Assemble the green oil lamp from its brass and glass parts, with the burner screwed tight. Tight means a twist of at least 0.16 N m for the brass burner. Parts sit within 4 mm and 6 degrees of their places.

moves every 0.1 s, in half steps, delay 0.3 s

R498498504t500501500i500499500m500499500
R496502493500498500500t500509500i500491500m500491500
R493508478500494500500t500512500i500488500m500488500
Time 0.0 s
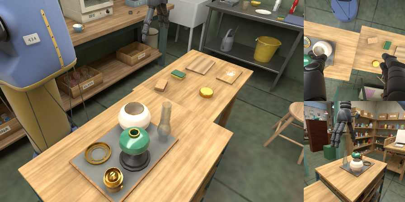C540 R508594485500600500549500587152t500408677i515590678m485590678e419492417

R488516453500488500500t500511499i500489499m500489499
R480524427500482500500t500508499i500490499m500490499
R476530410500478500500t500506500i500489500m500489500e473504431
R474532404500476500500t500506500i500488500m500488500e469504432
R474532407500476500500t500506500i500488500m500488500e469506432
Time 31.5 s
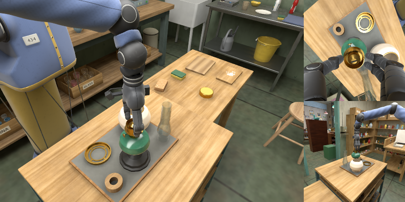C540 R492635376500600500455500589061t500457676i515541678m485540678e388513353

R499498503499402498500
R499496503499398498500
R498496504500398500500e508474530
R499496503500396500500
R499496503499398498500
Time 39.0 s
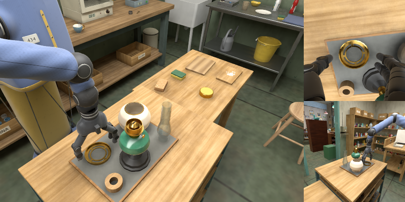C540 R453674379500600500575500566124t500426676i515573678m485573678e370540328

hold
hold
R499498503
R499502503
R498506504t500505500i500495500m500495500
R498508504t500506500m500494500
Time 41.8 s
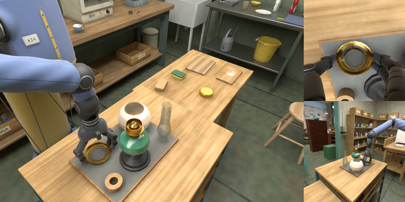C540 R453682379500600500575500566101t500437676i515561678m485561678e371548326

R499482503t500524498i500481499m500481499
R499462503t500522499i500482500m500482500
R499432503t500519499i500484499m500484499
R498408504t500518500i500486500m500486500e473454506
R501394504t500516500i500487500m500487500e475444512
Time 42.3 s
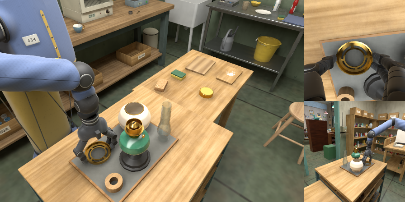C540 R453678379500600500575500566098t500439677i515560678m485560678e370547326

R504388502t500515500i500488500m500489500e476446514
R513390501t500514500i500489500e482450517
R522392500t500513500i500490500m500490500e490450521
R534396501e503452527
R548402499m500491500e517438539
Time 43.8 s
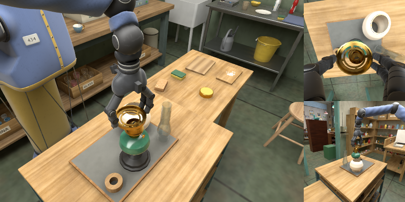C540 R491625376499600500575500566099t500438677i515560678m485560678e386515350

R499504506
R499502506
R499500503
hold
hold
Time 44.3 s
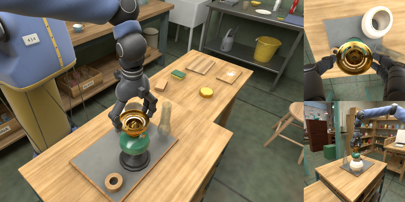C540 R491629376500600500575500566099t500438677i515560678m485560678e387517349

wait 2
R499498503
R498500504
R499500506
R499504506
R499506503
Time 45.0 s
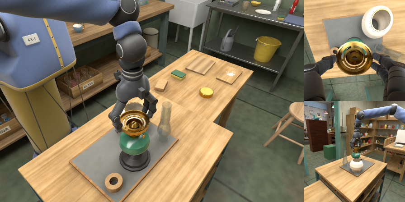C540 R491629376500600500575500566099t500438677i515560678m485560678e387517349

R499508503
R499508503
R498508504
R498508504
R498508504
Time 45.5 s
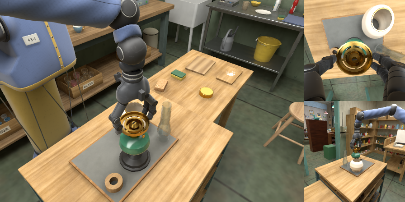C540 R491632376500600500575500566099t500438677i515560678m485560678e388519348

R499508503
R499508503
R499508503
R499508503
R499508503
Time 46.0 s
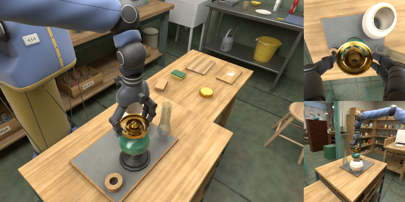C540 R491635376500600500575500566099t500438677i515560678m485560678e388521347

R498496504
hold
hold
R499498503
hold
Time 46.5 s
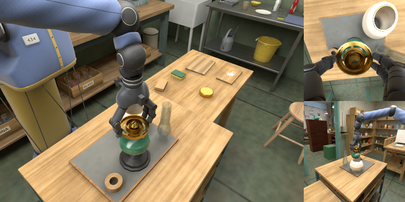C540 R491636376500600500575500566099t500438677i515560678m485560678e388521347

hold
Rt500509500i500493500m500493500
R499498503500498500500t500503500i500498500m500498500
Rt500499500i500501500m500501500
R499494503500498500500t500498500i500502500m500502500
R498478504t500497500i500503500m500503500
R498462508t500496500i500505500m500505500
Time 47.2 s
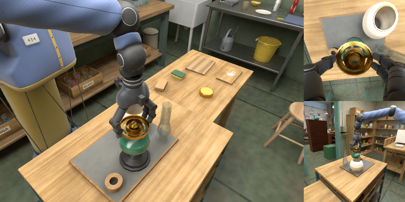C540 R491636376500600500574500567101t500437677i515561678m485561678e389521347

R498454526t500488500i500512500m500512500
R495456547t500482500i500519500m500519500
R494466577t500477500i500519501m500519501e514478524
R495480600t500483500
R494496613t500493500i500509500m500510500
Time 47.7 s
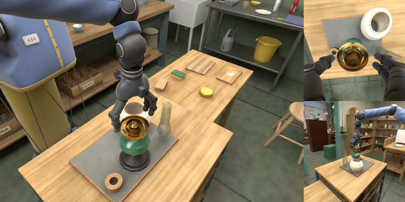C540 R491627382500600500574500567135t500420677i515578678m485577678e388517349

R493512611t500498499i500505499
R491536602m500503499e542516520
R493556589t500499500e546524518
R494570567
R496572541
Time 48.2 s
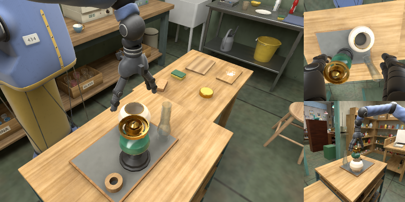C540 R489629408500600499574500567152t500408676i515590678m485591678e396516356

R496560519t500501500
R498540508
R498522504
R498510504
hold
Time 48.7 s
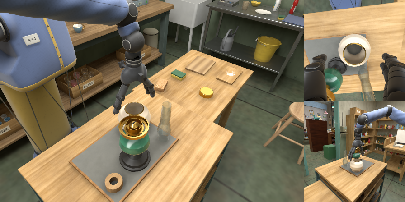C540 R489646418500600500574500567152t500408677i515590678m485590678e405524357

R499498503
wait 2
R498514504e509508503
R498534504e512516499
R498552504
R498564504500502500500
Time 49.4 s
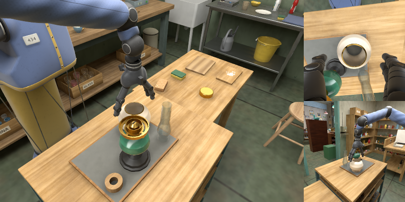C540 R488649418500600500574500567152t500408677i515590678m485590678e406526356

R498564501
R498552501
R498536504
R499522506e510514501
R498510504
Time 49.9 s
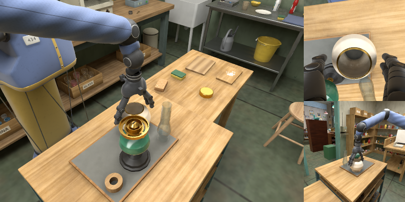C540 R488664418499600500575500567152t500408677i515590678m485590678e410535355

R499500503
hold
hold
Rt500504500i500495500m500495500
Rt500512500i500488500m500488500
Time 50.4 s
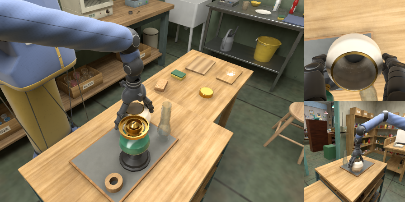C540 R488668418500600500574500567152t500408677i515590678m485590678e411537355

Rt500504501i500497501m500497501
Rt500500499i500499500m500499500
Rt500501501i500496501m500497501
Rt500510503i500490502m500490502
Rt500516505i500486503m500486503
Rt500516504
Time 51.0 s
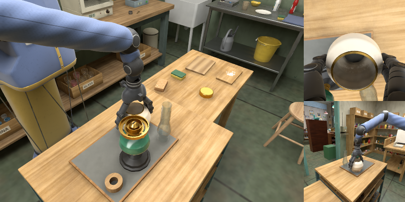C540 R488668418500600500574500567144t500415677i515582679m485582679e411537355

R499496503t500516503i500487502m500487502
R499484503
R499464503t500515503
R498434504
R498408504e477454508
R499396503e472442512
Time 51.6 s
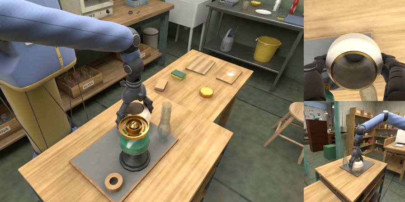C540 R488665418500600500574500567141t500416678i515580678m485580679e410535355

R500394500e473446513
R501394494e469448511
R502398484e468452510
R503400472e466454506
R504406459e464454507
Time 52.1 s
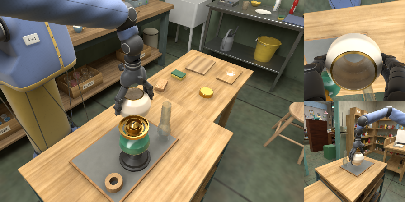C540 R488642418500600500574500567141t500416678i515580678m485580679e402520357

R504418445e457440519
R505430429e458446516
R506444419e465470502
R506458409e473488492
R506476405e481500486
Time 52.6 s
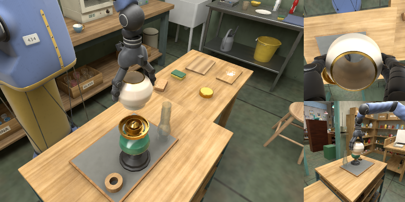C540 R489618406500600500574500567141t500416678i515580678m485580679e390505360

R507490411e488506486
R504504427497500499500
R503512450
R502518477
R501522494
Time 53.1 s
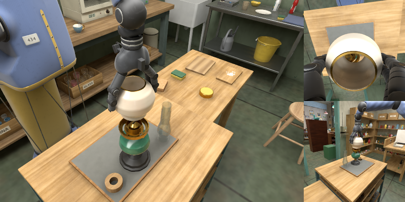C540 R491611381500600501574500567141t500416678i515580678m485580679e384505357

R499516503
R498508504
hold
R498498504
hold
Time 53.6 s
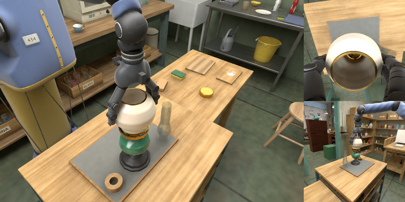C540 R491617376500600500574500567141t500416678i515580678m485580679e385508354

hold
hold
R498500504
R498504504
R498506504
R499506503
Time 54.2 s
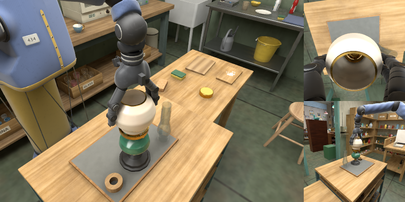C540 R491618376500600500574500567141t500416678i515580678m485580679e385508354

R499506503
R499506506
R499506506
R499506503
R499508503
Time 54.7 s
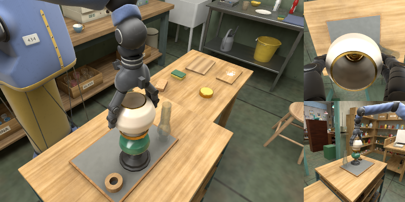C540 R491621376500600500574500567141t500416678i515580678m485580679e385510353

R499508503e507506500
R499494503e503506498
R499494503e501508494
hold
hold
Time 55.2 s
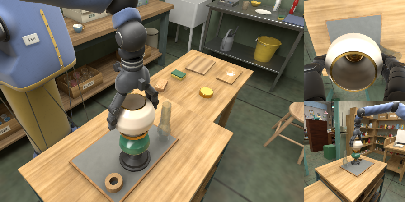C540 R491622376500600499574501567141t500416677i515579678m485579679e386510353

hold
hold
R499498503t500508502i500493502m500494502
R499498503500498500500t500501500i500499500m500499500
Rt500499500i500501500m500501500
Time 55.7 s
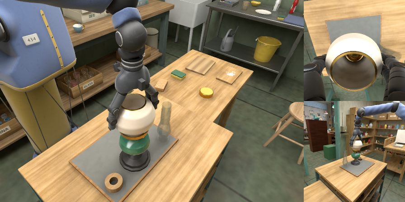C540 R491622376500600500574500567141t500416677i515579678m485579679e386510353

R498498504500498500500t500498500i500503500m500503500
Rt500497500i500504500m500504500
R499494503500498500500t500498501i500508500m500507500
R499480503500496500500t500495500i500507500m500507500
R501462504499492498500
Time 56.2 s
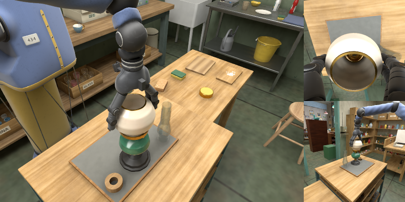C540 R491622376500600500573500568148t500412677i515583678m485583678e386510353

R503436508499486498500
R506414513500482500500t500504500i500495500m500496500e499460534
R521408524500480500500t500513500i500488500m500488500e513454552
R537414538500480500500i500489500
R555436553498478501500t500510499i500489499m500490499
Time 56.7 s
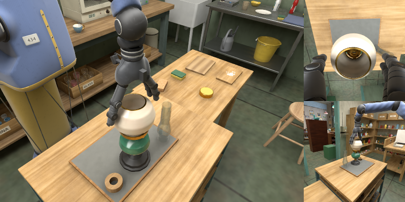C540 R493607377500600500565500576152t500410677i515587679m485587679e384504357

R567458561498478501500t500507499i500489499m500490499
R573488566500478500500t500506500i500489500m500489500e573498566
R572512567500478500500t500506500i500488500m500488500
R564536563500478500500t500507500i500487500m500488500
R556556554499480498500t500508500i500488500m500488500
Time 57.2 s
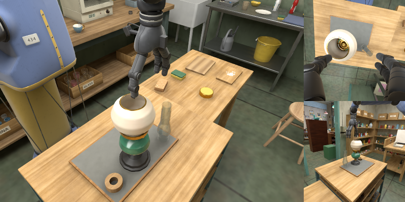C540 R507595390500600500550500587122t500425677i515569678m485570678e397497375

R541576540499480498500t500508500i500488500m500488500
R527588530501478497500t500508500i500488500m500488500e544546497
R513586515501480497500t500509500i500489500m500488500e529542485
R502576506501484497500t500510500i500495500m500495500e521538481
R498552504501490497500t500510500i500496500m500495500
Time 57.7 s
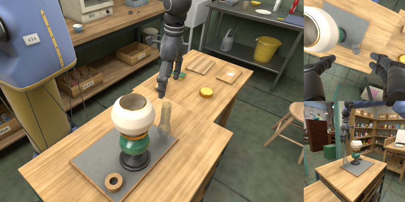C540 R521612402499600500531501595092t500436677i515551678m485552678e412505382

R498532504t500509500
R498516504500498500500t500500499i500499500m500499500
R499508503t500504500i500495500m500495500
Ri500499500m500499500
R499500503t500505500
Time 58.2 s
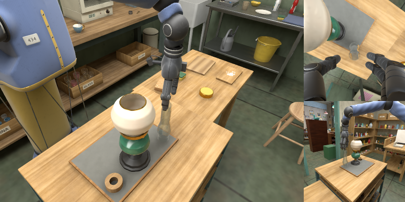C540 R522626403500600500522500597073t500448676i515544678m485544678e415511379

Rt500501500i500501500m500501500
Rt500506499i500496499m500496499
Rt500503500i500501500m500501500
R497508502m500501500
R494522502t500503501i500497501m500496501
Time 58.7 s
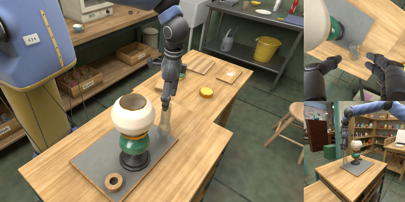C540 R522627403500600500522500597064t500455676i515541678m485541678e416512379

R496540501t500511500i500493500m500492500
R497548502t500502500i500499500m500499500
R497548502t500507499i500494499m500495499
R498538504t500504500i500495500m500495500
R499524503i500495500m500495500
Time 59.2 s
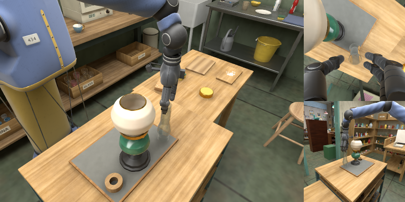C540 R521635402500600500522500597053t500462677i515538678m485537678e417516376

R498514504t500502500i500499500m500499500e508512497
R498506504t500508498i500494499m500494499e506506501
R499500503t500503500i500498500m500498500
Rt500499500i500499500m500500501
Rt500496501m500502501
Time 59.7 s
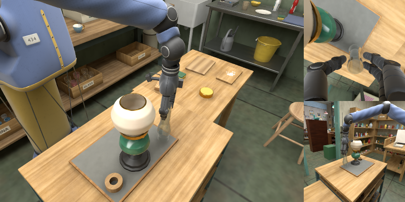C540 R521642402500600500522500597040t500469676i515532677m485531677e418519375

Rt500503500i500497500m500496500
Rt500504501i500496501m500494500
hold
Rt500504500i500496500m500495500
Rt500503499i500498499m500498499
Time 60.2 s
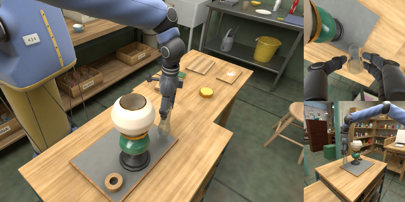C540 R521642402500600500522500597035t500471677i515529678m485528678e419519375

Rt500506498i500496499m500495499
R499494503t500507498i500496499m500494498
R499480503t500507498i500495499m500493498
R498460504t500508498i500495499m500492498
R498430504t500510497i500494498m500491497
R499406503t500511497i500493498m500490497e484458523
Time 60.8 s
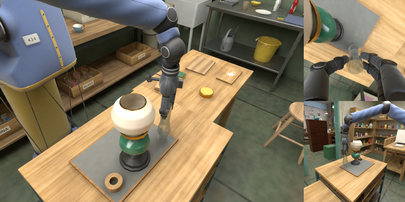C540 R521642402500600500522500597031t500473676i515526678m485528678e418519375

R499392503t500512496i500492498m500489497e482450531
R498390504t500513496i500492498m500488497e485452534
R501390504e487454538
R499390503e487454542
R498388501t500512496e487454545
